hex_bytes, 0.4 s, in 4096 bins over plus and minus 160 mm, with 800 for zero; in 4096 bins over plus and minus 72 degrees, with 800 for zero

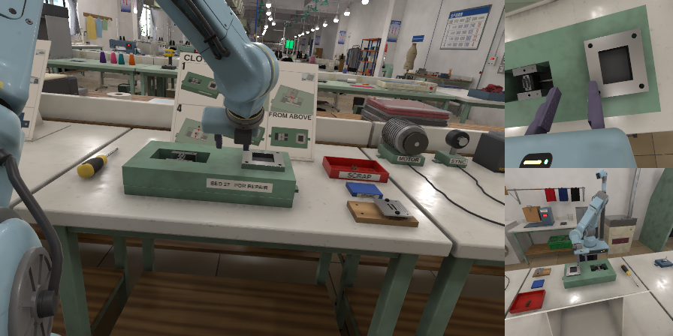R -3 189 617, 1 79 62, 100 -1 -1, 44. Base. Camera 298, 3 36 93, 100 -8 0

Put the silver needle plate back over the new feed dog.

744C82766805866803646800800800
